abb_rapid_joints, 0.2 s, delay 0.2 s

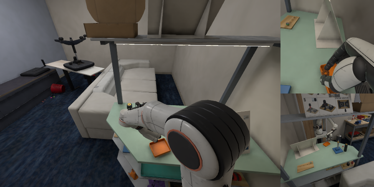R joints -36 12 121 -67 84 147, 508 98 123, 41 -9 -91, -24 -97 -1, 4, tips 21 53 176, 22 92 178, 9 64 89, -14 60 79, -31 59 72. Torso joints 496. Base. Camera 29 164 762, 83 6 -56, 7 -100 0
MoveAbsJ [-35.6,11.8,121.3,-67.1,84.0,146.9], vmax, fine, tool0;
g_MoveTo 3.6;
Set_thumb [21.0,53.0,176.0];
Set_index [21.5,91.8,177.9];
Set_middle [9.3,64.0,89.3];
Set_ring [-14.4,60.3,79.4];
Set_little [-31.3,59.4,72.0];
Set_torso [496.4];
Set_base [0.0,0.0,0.0];

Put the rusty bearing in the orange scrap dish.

MoveAbsJ [-35.5,8.1,131.2,-64.7,78.7,150.9], vmax, fine, tool0;
g_MoveTo 0.0;
Set_thumb [21.2,61.1,174.0];
Set_index [22.6,83.1,175.8];
Set_middle [9.3,63.9,88.5];
Set_ring [-14.8,60.4,79.4];
Set_little [-30.7,59.3,71.8];
Set_base [0.1,-0.1,0.0];
